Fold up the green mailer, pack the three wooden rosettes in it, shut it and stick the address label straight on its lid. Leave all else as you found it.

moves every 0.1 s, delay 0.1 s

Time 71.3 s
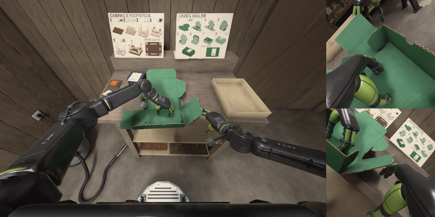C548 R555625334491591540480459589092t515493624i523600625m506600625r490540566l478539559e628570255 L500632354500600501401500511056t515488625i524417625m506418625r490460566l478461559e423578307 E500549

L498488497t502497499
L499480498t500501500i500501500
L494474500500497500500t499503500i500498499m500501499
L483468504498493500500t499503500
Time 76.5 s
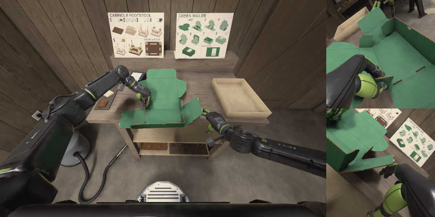C548 R555625333491591540480459589092t515493624i524600625m506600625r490540566l478539559e628570254 L471622365501599486400501498000t515460623i523449625m506449624r490458556l478458551e416571307 E500549

hold
hold
L498500493506500500500
L498501487511500501500
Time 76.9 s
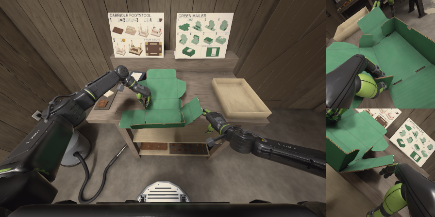C548 R555625333491591539480459589092t515493624i524600625m506600625r490540566l478539559e628570254 L471622364501599489400500498000t515460623i523449625m506449624r490458556l478458551e413572305 E500549

L498502484512500501500e471502485
L499503485512500500500
L500505487512500500500
L500506489512500501500
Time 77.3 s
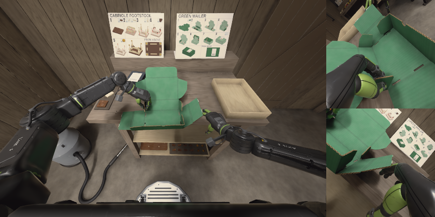C548 R555625333491591540480459589092t515493624i524600625m506600625r490540566l478539559e628570255 L471623359500600508400500497000t515460623i523449625m506450624r490458556l478458551e402573299 E500549

L500507490512500501500
L500508490511500501500
L500509491511500501500
L500510491511500501500
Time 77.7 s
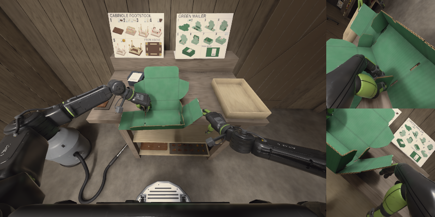C548 R555625334491591540480459589092t515493624i524600625m506600625r490540566l478539559e628570255 L472625356498596527400499497000t515461623i523448626m506450624r490458556l478458551e395575293 E500549

L499510491511500501500t505461477i494522488m498516490r500499499
L499510493510500501500
L499508495506500500500
hold
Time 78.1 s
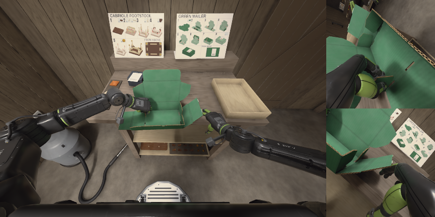C548 R555625334491591540480459589092t515493624i524600625m506600625r490540566l478539559e628570255 L472627354498591541400499497000t515461624i524449625m507450624r490457556l478458551e391576289 E500549

hold
Ri499500500
L499504499
L499505499500500501500
L499505498501500501500
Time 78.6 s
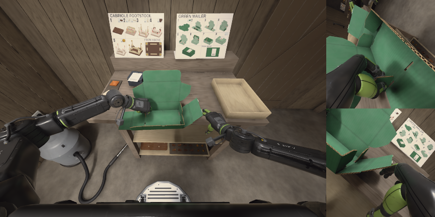C548 R555625334491591540480459589092t515493624i523600625m506600625r490540566l478539559e628570255 L472627354498590543400499497000t515461624i524449625m507450623r490457556l478458551e391577289 E500549

L499505498501500501500m498515492
R497497499 L499505498501500500500
R488489500498500500500
R477479502495500499500
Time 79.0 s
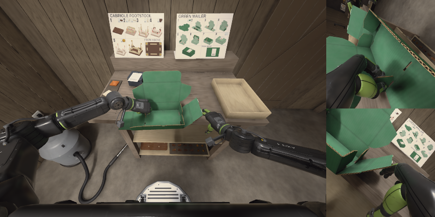C548 R553623334491592538480461590092t515493624i523600625m506600625r490540566l478539559e627571257 L472628354498589546400499497000t515461624i524448626m506450624r490457556l478458551e390577288 E500549

R472475502494500498500i501500500e489504530
R473476502494500498500t500506500i501495500m500495500e488501532
R479481503494495498500e491498523
R486487506495489497500i500496500m500495500e496492514
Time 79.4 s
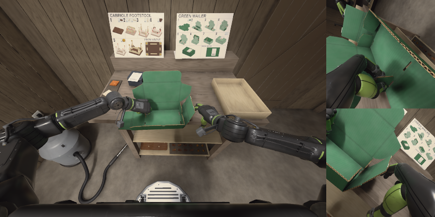C548 R542614335493595529476470592083t515498624i524596626m506597625r490540566l478539559e623571268 L472627353498589546400499497000t515461623i524449626m506450624r490457556l478458551e390577287 E500549

R492492508495485497500t500508501i500497500m500496500r500500499
R495494509495483498500t500500501i500499500m500499500r500500501
R496494510495482498500t500499500
R496494510495482498500t500502500i500496500m500496500
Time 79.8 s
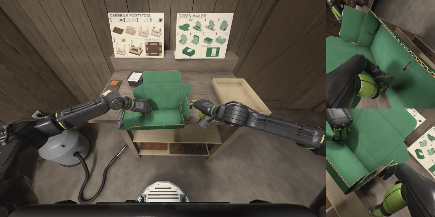C548 R539611339491598520453478585078t515501625i524593626m506594625r490540566l478539559e622566272 L472627353498589546400499497000t515461624i524448626m506450624r490457556l478458551e390577288 E500549

R495495509496482499500t500510500m500495500r500500499
R495496508498482499500t501526499i499488501m500487499r500500497l501501498
R496497508500482500500t503541493i499480499m500479497
R496498507501482501500t500492499i501502499m500502500r500500501l500500501
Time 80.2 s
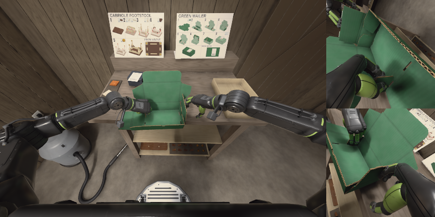C548 R537610342487598513431482570039t516526624i523579626m506580624r490540564l479539558e621562275 L472627353498589546400499497000t515461623i524448626m506450624r490457556l478458551e390577287 E500549

R496498507501482501500i501511499
R496498507501481501500t499483502i501507500m500503502
R496498507501481501500t499494500i501504499m500500501
R494498507501481501500t500499500m500499500
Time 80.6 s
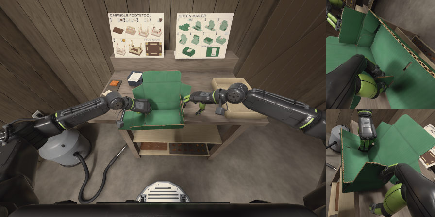C548 R535610346482598510415480548058t515510625i524583625m506583626r490540566l478539560e619563279 L472627353498589546400499497000t515461624i524448626m506450624r490457556l478458551e390577287 E500549

R492499507501481502500i501506500
R490500507501482503500 Li493523487m499514493
R488500507501482503500
R488500507501481502500i500507500
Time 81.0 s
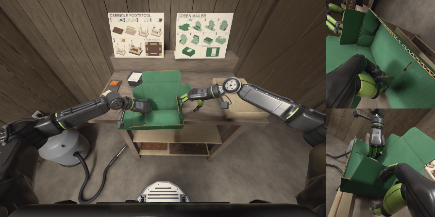C548 R532609349476597505406475522061t515508624i524583625m506585625r490540566l478539560e612567286 L472627353498589546400499497000t515461624i524449625m506450624r490457556l478458551e390577287 E500549

R488501506501481502500
R488501506500483502500i500507500
R492500503500490501500i500507500
hold
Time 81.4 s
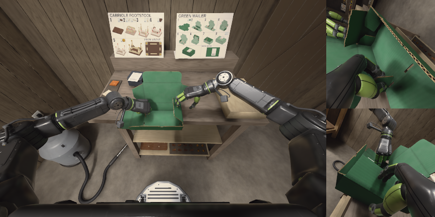C548 R528609351472596500404472500063t515508624i524586625m506585625r490540566l478539560e605570293 L472627353498589546400500497000t515461623i524449625m506450624r490457556l478458551e390577287 E500549

R499500499
hold
R499501498500500501500t500503500i500498500m500497500
R495507495500501507500t500509500i500497500m500496499r500500499l501500499e503508494
R491514490500503514500t501522498i499490500m500490498r500500497l501500498
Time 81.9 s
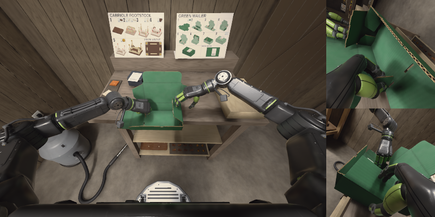C548 R527610351470595500405470499060t515510624i523586625m506584625r490540566l478539560e605572292 L472627353498589546400499497000t515461623i524449625m506450624r490457556l478458551e390577287 E500549

R490517487500503517500t502533492i499483498m500484496l501500497
R490517488501503516500t500496500i501497500m500500501r500500501l500500501
R491514492500503505500
R492514495499501492500t498476504i502507501
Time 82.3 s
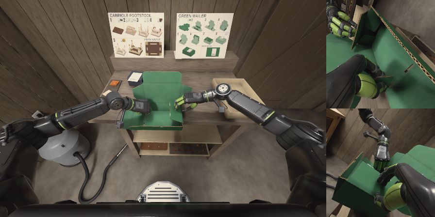C548 R522614348449586503414449504025t516535620i523575625m506575624r490540565l479539558e607580286 L472627354498589546400499497000t515461624i524448625m506450624r490457556l478458551e390577287 E500549

R491517497499500485500t499478503i501505500
R493510500499500482500t500498501i500501500m500501501
R495508500499500481500t501511500i499496500m500497500r500500499l500500499e492480517
R497507500499500482500t501514499i499495500m500496500r500500498l500500498e492479516
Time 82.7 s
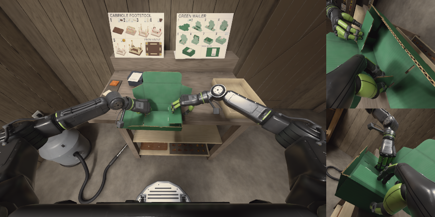C548 R520619347469595502405469504052t515513625i524580625m506580625r490540566l479539560e605574292 L472627353498589546400500497000t515461624i524449625m506450624r490457556l478458551e390577287 E500549

R499507500499500483500l500501498
R499507500499500483500r500500497l500501498
R500508499499500488500i500498500r500500497l501501498
R502508499499500496500
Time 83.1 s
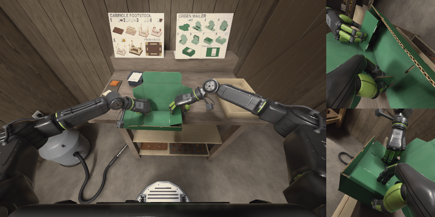C548 R520620348490600501401490504042t516520624i524577625m507577624r490540563l478540557e601568297 L472627354498589546400499497000t515461624i524449625m506450625r490457556l478458551e390577288 E500549

R508506498499500505500t500503499i500499500m500500501r499500500
R513502498500500511500t500497500i500502500m500502501r500500502l500500502
R515499497501500515500t500493500i500503500m500502501r500501503
R515496497501501517500i500501500m500500501r500500502
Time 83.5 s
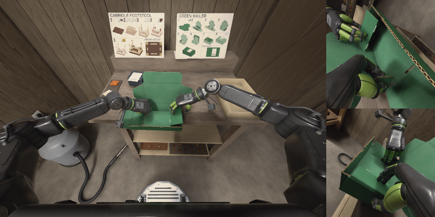C548 R523620347478598501402478504045t515520624i524579625m507580625r490540563l479540557e606573291 L472627353498589546400500497000t515461623i524449625m506450624r490457556l478458551e390577287 E500549

R514497498500501517500r500500502l500500502
R512499499500500517500m500497500
R510502500501500517500l500499501
R509504500501500518500e499519489 Lt505461477i493524486m499513492
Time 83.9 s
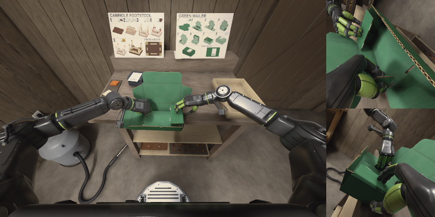C548 R526618347453588502412453504051t515514624i524580625m507581626r490541566l478540559e608581284 L472627353498589546400499497000t515461624i524449625m506450624r490457556l478458551e390577287 E500549

R509505500501500518500m499497499
R508505500501500516500
R505504499501500510500m499497500
R502502499500500503500t500501500m500498500
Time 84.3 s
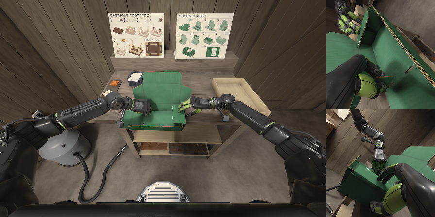C548 R529620347433574503426433503051t515514624i524579625m506580625r490541566l478539559e607588281 L472628353498589546400499497000t515461623i524449625m506450624r490457556l478458551e390577287 E500549

R498501499499500494500t500506500i500497500m500497500r500500499l501500499
R496501500499500488500t500508500i500496500m500496499r500500497l501500498
R497501499500501490500t500499500i500499500m500498500r500500501l500500501
R500502499l500500501
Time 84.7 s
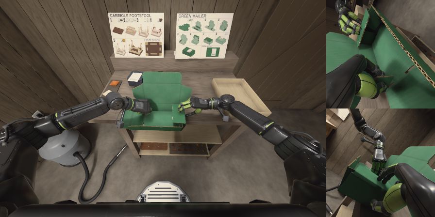C548 R528619347439579503421439503045t515520624i524579625m506580625r490540564l479539558e608585282 L472628353498589546400499497000t515461623i524449625m506450624r490457556l478458551e390577287 E500549

Rm500497500r500500502
Ri500498500 L500504500
R500503499499500498500t500501500i500499500m500498500
R497503497499500495500t500506500i499497500m500497500r500500499l500500499
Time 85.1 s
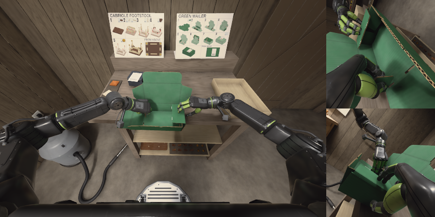C548 R528619347440580503420440504051t515515624i524580625m506582625r490540566l479539559e608585282 L472628354498589546400499497000t515461623i524449625m506450624r490457556l478458551e390577288 E500549

R494503495499501492500t500508500i499496500m500496500r500500497l500500498
R493503494499502490500m500495499l500500497 Lm499513494
R493503494499501489500t500496500i501498500m501496500r500500501l500500501
R494503495499500489500i501498500m501495500
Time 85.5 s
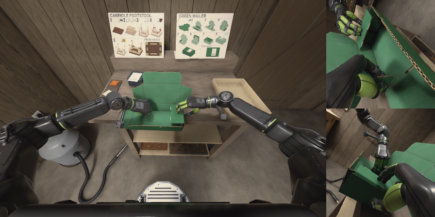C548 R526619346449586504414449506043t515522624i523579626m506582625r490540564l478539557e609581283 L472628353498589546400500497000t515460623i524448625m505450624r490457556l478458551e390577287 E500549

R495504497499500489500m501494500
R495503498499500490500i500497500
R495504498499500489500t500501501i500498500m500497500
R495502499499500488500t500508499i500497499m500498499r500500499l501500499
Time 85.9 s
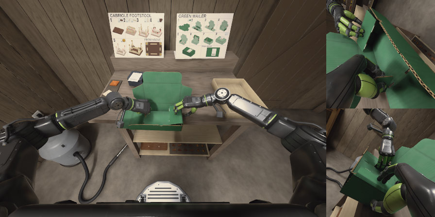C548 R524620345462593503408462507047t515516624i524578626m507578625r490540566l478539559e608577287 L472628353498589546400500497000t515460623i524448625m504450625r490457556l478458551e390577287 E500549

R496502499499500488500r500500498l501500498
R495501499499500488500t500507499i500496500m500497500r500500497
R495501499499499487500t500497501i500501501m500500501r500500501l500500501
R496502499499499486500t500503500i500498500m500498500r500500501l500500501 Lt504462478i493525486m501513493
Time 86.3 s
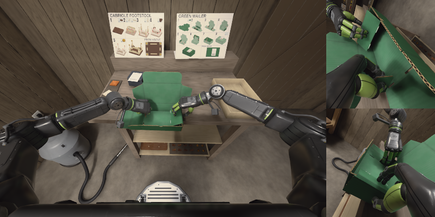C548 R522621345480598501402480507037t515524623i524575625m507577625r490540564l479539558e605572292 L472628353498589546400500497000t515460623i524448625m504450625r490457556l478458551e390577287 E500549

R496502499499500486500r499500500l500501500
R497502500499500486500t500506499i500496499m500496499r500500498l500500498
R497502500499500486500i500497500
R499502500499500487500
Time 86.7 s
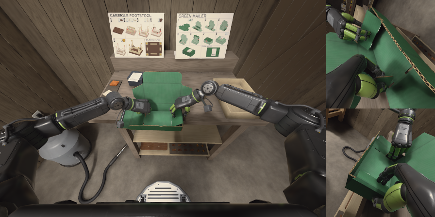C548 R522623345501600500400501507034t515525624i524573625m507575624r490540564l479539557e600567298 L472628353498589546400500497000t515461623i524448625m505450625r490457556l478458551e390577287 E500549

R500502499499500488500t500504499
R500502499499500488500e487489511
R501503499500500489500i500499500m500498500
R504505499500500499500
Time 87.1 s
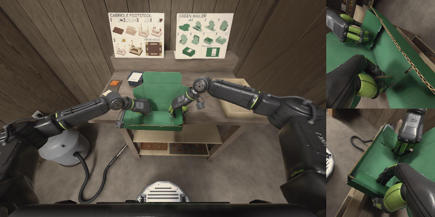C548 R522623345518598499402518507033t515525624i524572625m507574624r490540563l479539557e595562302 L472628353498589546400500497000t515461623i524448625m505450625r490457556l478458551e390577287 E500549

R507506498500500509500
R509507498500500514500t500504500
R509508498501500514500
R507507498500500508500
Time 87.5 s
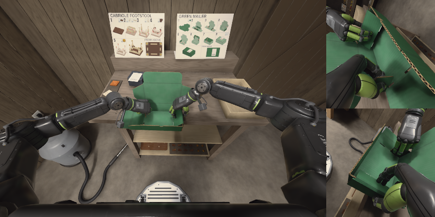C548 R523624345504600500400504507031t515528623i524573625m507574624r490540563l479539557e602568297 L472628353498589546400500497000t514461623i524449625m505450625r490457556l478458551e390577287 E500549

hold
R503504499500500500500
R503505499
hold
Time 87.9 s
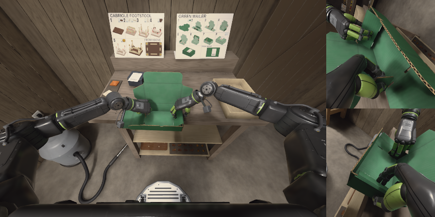C548 R523625345499600500400499507031t515528624i524573625m507574624r490540563l479539557e603568296 L472628353498589546400500497000t514461623i524449625m505449625r490457556l478458551e390577288 E500549

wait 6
R502503499t500501500i500499500m500499500 Li493525485m500514492
R502502498t500501500i500499500m500499500
R501500497t500498500i500502500m500502500
R500499496500502499500t500499500i500501500m500501500
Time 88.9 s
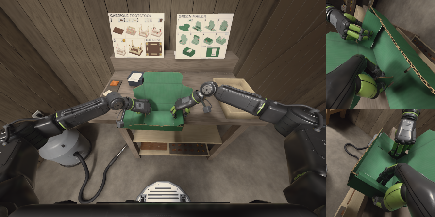C548 R523625345500600500400500507031t515528624i524574625m507575624r490540563l479539557e603568296 L472628353499589546400500497000t514461623i523449625m505450625r490457556l478458551e390577287 E500549

R500500493500508500500t500497500i500502500m500503500
R501499490500514500500t500499500i501500500m500501500e511493493
R501499488500517500500t500489500i500507500m500507500r500500501l500500501 Le501498503
R500499487500518500500i500508500m500507500r500500502
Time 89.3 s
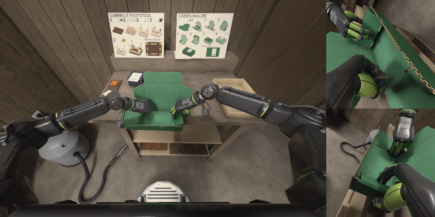C548 R523624342500600500402500522038t515525624i524576625m507579624r490540563l479539557e607565293 L472627353498589546400500497000t514461623i523449625m505450625r490457556l478458551e390576288 E500549

R499499487500519500500t500488500i499509500m500510500l500500502
R498500487499518501500t500491500i500504500m499508501r500500502
R498500487499518501500t500493500m499507501
R497500487500518500500t500493500i500502500m499507500
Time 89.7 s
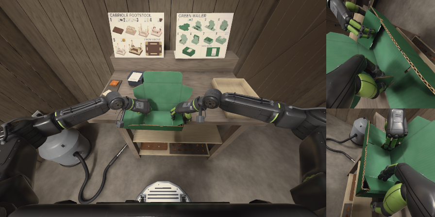C548 R523624336500600500412500548062t515512624i524585625m506592625r490540566l478539559e610565289 L472627353498589546400500497000t514461623i523449625m505450625r490457556l478458551e390576288 E500549

R497500488500518500500m500504500
R497500489499519500500t500495500i500505500m500504500
R497500490499519500500
R496500492500518500500t500495500i500504500m500501500r499500500
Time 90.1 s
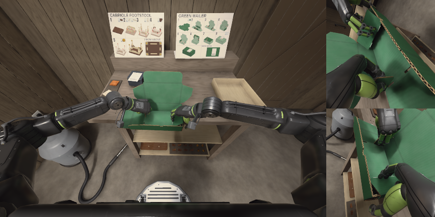C548 R521624332500600500429500570075t515505624i524589625m506600625r490540566l478539559e610568289 L472627353498589546400500497000t514461623i523449625m505450625r490457556l478458551e390576288 E500549

R495501494500518500500m500499500e491508506
R494500495499518500500t500500501i500499500m500494500l501500501e488507509
R494500497499517500500t500504501m500498501e487509509
R495500499500514500500t501514500i500494500m500494501r500500499l501500499e488508508
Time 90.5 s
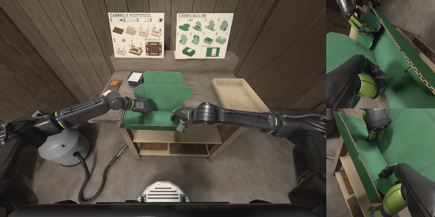C548 R519624329500600500450500587078t515502624i524591625m507600625r490540566l479539560e606572292 L472627353498589546400500497000t514461623i523449625m505450625r490457556l478458551e390576288 E500549

R496500501500508500500t501527498i499487501m499488501r501500497l500500497
R498500502t502530496i499485500m499485500l501500497
R500500503500499500500t502533491i499480497m499478497r500500497l501500497
R501499504500496500500t499484501i501503500m500489500r500500502l500500502
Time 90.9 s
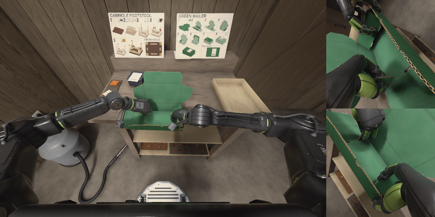C548 R517624330500600500459500591037t516530623i523576625m506588626r490540563l479539557e604573293 L472628353498589546400500497000t514461623i523449625m505450625r490457556l478458551e390576288 E500549

R501499503500495500500t498471503m500495500r500500502
R500499502500496500500t498473504i501508501m500497501
R500499502500497500500t500494500i500501500m500498500r500500501
R500499502500498500500t500503500l500500501
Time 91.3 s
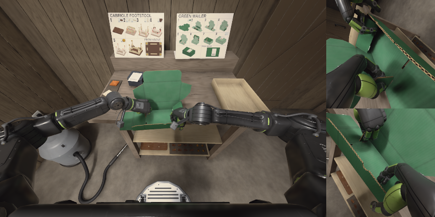C548 R517624332500600500454500589054t515510625i524580626m506577625r490540565l479539559e604572293 L472628353498589546400500497000t514461623i523449625m505450625r490457556l478458551e390576288 E500549

R501500501500500500500t500504500
R502500500500503500500i500499500
R502499500500507500500t500506500i500497500m500498500l500500499
R502499500500509500500t501510499i500495500m499496500r500500497l501500497
